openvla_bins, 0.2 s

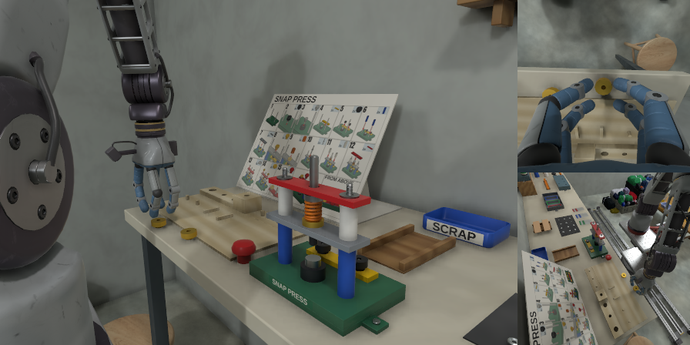R -214 71 779, 3 97 22, -64 -16 76, 28, tips 19 -22 146, 18 22 146, -18 22 146, -18 -22 146. Camera 1104, -2 -97 -22

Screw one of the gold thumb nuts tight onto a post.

128 140 130 128 128 128 48 128 128 128 128 128 128 128 128 128 128 128 128
